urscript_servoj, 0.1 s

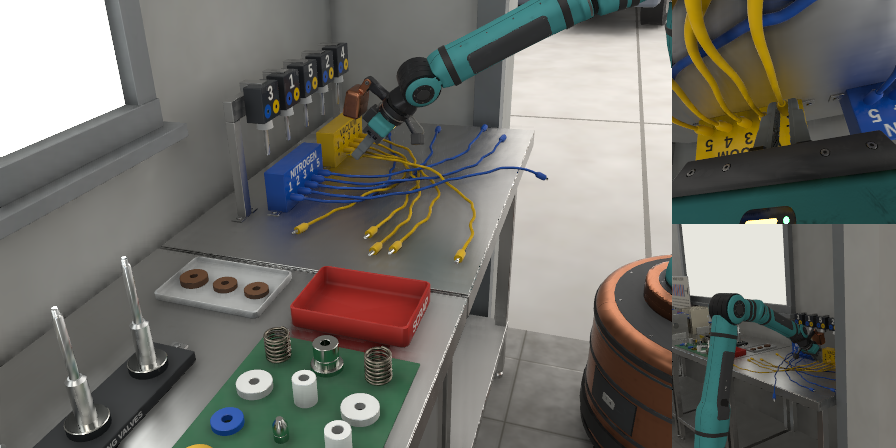R joints -27 12 104 -26 27 37, 815 334 835, 64 10 -76, -16 99 0, 13. Camera 91 1572 1349, 49 -76 -44, -85 -52 -6
servoj([-0.4701, 0.2154, 1.8129, -0.4456, 0.4726, 0.6434])
rq_move(225)

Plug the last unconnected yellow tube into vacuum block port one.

servoj([-0.4696, 0.2169, 1.8147, -0.4602, 0.4624, 0.6567])
rq_move(255)
